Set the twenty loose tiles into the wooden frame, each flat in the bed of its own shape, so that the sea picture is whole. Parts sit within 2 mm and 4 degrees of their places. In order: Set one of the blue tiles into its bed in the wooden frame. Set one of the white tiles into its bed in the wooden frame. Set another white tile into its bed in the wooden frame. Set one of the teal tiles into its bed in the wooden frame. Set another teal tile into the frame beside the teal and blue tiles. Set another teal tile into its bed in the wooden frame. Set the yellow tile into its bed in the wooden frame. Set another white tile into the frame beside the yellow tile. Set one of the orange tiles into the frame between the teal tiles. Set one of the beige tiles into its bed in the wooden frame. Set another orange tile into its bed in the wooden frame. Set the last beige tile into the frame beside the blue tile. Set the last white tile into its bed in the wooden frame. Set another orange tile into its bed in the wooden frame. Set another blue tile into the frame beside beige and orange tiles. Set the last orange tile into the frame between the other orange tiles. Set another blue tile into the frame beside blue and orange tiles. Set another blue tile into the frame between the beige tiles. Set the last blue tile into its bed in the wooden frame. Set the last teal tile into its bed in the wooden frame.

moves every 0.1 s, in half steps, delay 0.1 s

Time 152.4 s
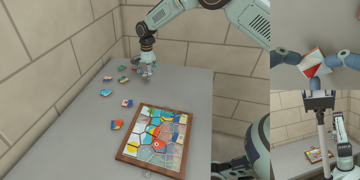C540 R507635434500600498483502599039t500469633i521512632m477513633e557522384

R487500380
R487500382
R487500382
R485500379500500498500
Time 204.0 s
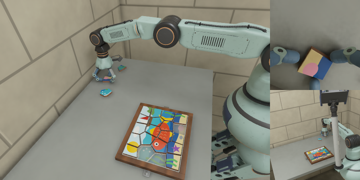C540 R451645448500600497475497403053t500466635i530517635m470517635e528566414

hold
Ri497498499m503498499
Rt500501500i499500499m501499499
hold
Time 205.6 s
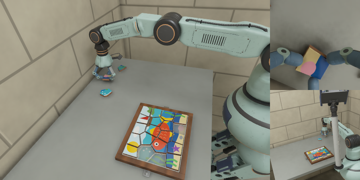C540 R451640447500600497473497404041t500471632i526512632m475512632e529559413

R545466449500524500500
R562478430500534500500
R572486421500540500500i491499496
R578496416500542498500
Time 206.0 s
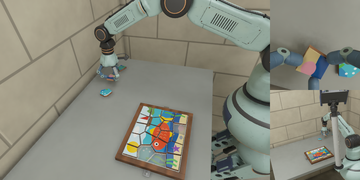C540 R463635433498600498451497413041t500471632i526512633m475512633e535530406

R582500413499544498500
R583502409499544498500
R583502409499544498500
R583502411499546498500
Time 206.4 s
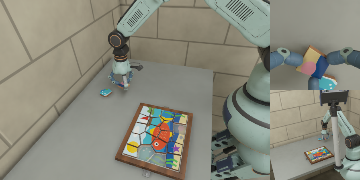C540 R481635414498600499425498434041t500472632i526513632m475512633e543513396

R580500412499546498500
R578500412499544498500
R581500410499544496500m509498496
R578500412499544498500
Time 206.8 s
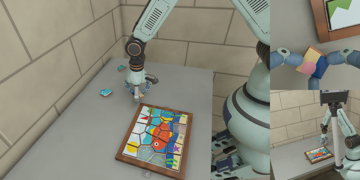C540 R499635395498600500407499463041t500472632i526513632m475512633e551502387

R578502412499544498500
R580502412499544498500t500501500
R578502414499544498500
R578504412499544498500
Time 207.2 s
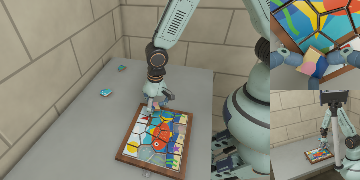C540 R514635378499600501400499491041t500472632i526513632m475512633e556497380

R579506410499546498500
R578506414499546498500
R562506430498536500500
R542506452498524500500
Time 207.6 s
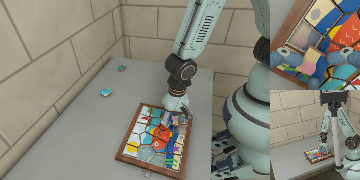C540 R532636358499600501404499527041t500472632i526513632m475512633e562493369

R520504476499512498500
R508502494499504498500
R500500500m509499496
hold
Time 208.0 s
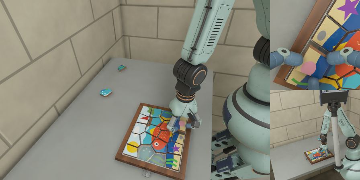C540 R535637355500600500405500532041t500472632i526513632m475512633e562493368

hold
R500504500
R500508500
R500512500
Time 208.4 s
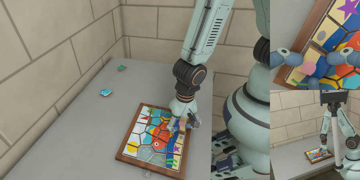C540 R535637355500600500405500532041t500472632i526513632m475512633e561493367

R500514500
R500512500i490499496
R500510500
R500508502
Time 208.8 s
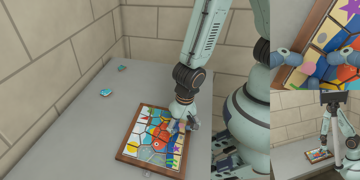C540 R535640355500600500405500532041t500472632i526513632m475512633e559495367

R500504502i492499497m508499497
R500502500500502500500i496500499m504499499
Rt500499500i501500500m499500500
Rt500497500i502501500m498501500
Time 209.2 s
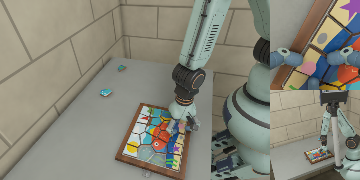C540 R535641355500600500406500533041t500472632i526513633m475512633e558495367

Ri503502500m497502500
hold
hold
hold
R500494500
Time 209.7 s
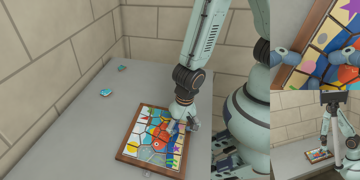C540 R535641355500600500406500533046t500469632i528514632m473513632e558495367

R498486501t500499500i502501502m498501501
R492480515500496500500i500501501m499502501
R483480535500490500500i499501500m500502500
R466484566500480500500
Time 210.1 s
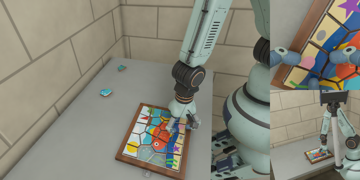C540 R534638357500600500405500531049t500468632i530515634m471515633e561493370

R451488593500474500500
R444494604502470500500
R442498607501468502500
R444500608501468502500
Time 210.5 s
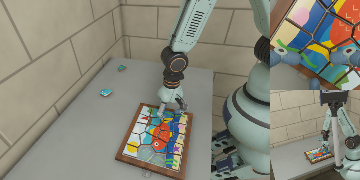C540 R523635377500600500401500511049t500468632i528516633m472516633e559494380

R444500608502470500500
R444500606502470500500
R444500606501468502500
R444502608501468502500
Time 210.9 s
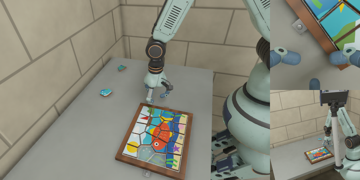C540 R511635400500600499401499488049t500468632i528516633m472516633e555499391

R444502606502470500500
R444500606502470500500
R444500604501470502500
R444500606501470502500
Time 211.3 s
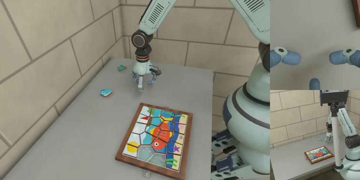C540 R499635423499600498406499466049t500468632i528516633m472516633e550508402

R446500606502470500500
R446502606502468500500
R444504606501468502500
R444508604501470502500
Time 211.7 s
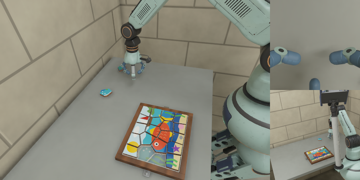C540 R487636446499600498417498444049t500468632i528516633m472516633e544521414

R444514604501470502500
R444518604501472502500
R446518598501472502500
R460514575502478500500
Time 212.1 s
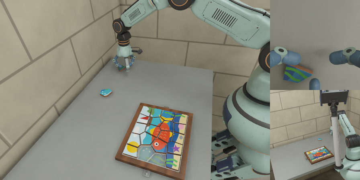C540 R475638469499600497431497427049t500468632i528516633m472516633e539544425

R474512547502486500500
R487506522
hold
hold
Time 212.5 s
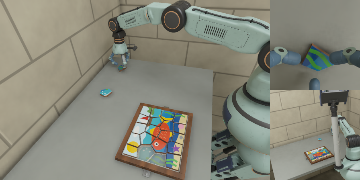C540 R470640478499600497438497421049t500468632i528516633m472516633e538557429

R498506500
R499516498500502500500
R499520498
R498516500
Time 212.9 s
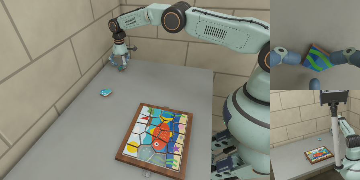C540 R470643478499600498438497422049t500468632i528516633m472516633e538559429

R500514500
R500510500
hold
hold
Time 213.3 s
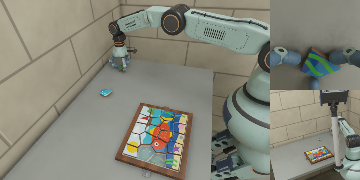C540 R470645478499600498437497422049t500468632i528516633m472516633e538560429

Rt500504500i495498500m505498500
hold
Rt500504500m505498500
Ri495497500m505497500
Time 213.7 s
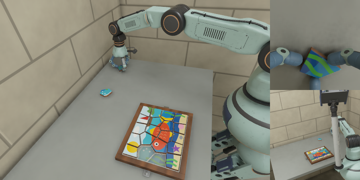C540 R470645478499600498437497422041t500472632i525514633m475514633e538560429

Rt500506500i500500499m500500499
Ri500500499m500500499
hold
Rt500499500i497499499m503499499
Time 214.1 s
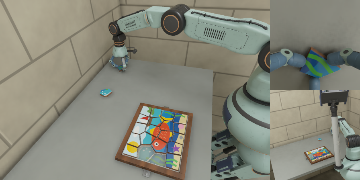C540 R470645478499600498437497422038t500476632i525513633m475513633e538560429

Rt500500499i493497498m506497498
Ri493496497m507497497
Rt500502498m507497497
Ri492497496m508497496
Rt500503498i491497496m509497496
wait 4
R502502500
hold
hold
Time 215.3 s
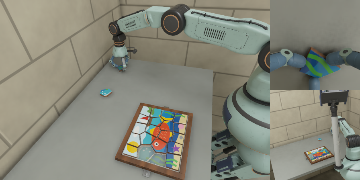C540 R470645478499600498437497422038t500476632i525513633m475513633e538560429

hold
R500500500t500502499
R500496500
R500492500
R500486500
R500482500
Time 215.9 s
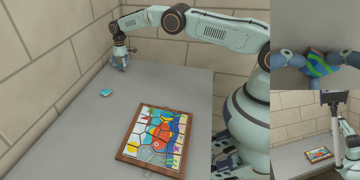C540 R470643478499600498437497422038t500476632i525513633m475513633e538559429

R500476498500502500500
R504470482500504500500
R509466461500508500500
R519472427500516500500
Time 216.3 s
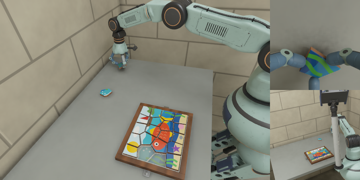C540 R471638474499600498435497424038t500476632i525513633m475513633e538548426

R529480394500522500500
R533488380500524500500
R535496377500524500500
R535502379499524498500
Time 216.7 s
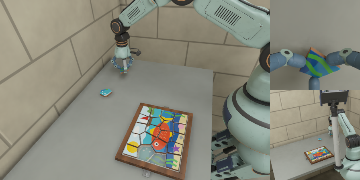C540 R478635449497600499423497437038t500476632i525513633m475513633e542524413

R533502380499526498500
R533500378499526498500
R534500381499524498500
R534500381499524498500
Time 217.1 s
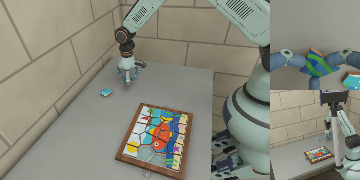C540 R485635423498600500412498453038t500476632i525513633m475513633e545512400

R532500382498524500500
R533500380498524500500
R533500378499526498500
R533500380499526498500
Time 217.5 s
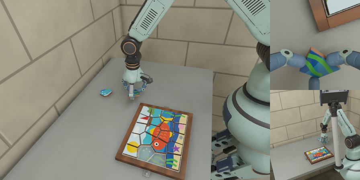C540 R492635397499600500405499470038t500476632i525513633m475513633e548505388

R533500378498524500500m510497496
R533500380498524500500t500502500
R533500380499526498500
R531500378499526498500
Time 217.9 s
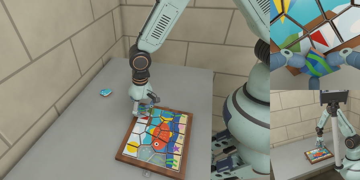C540 R500635370499600501401499489037t500476632i525513633m476512633e550502375

R531500380498526500500t500502499i490497496
R533502380498524500500
R533504380498524500500
R533506378498526500500
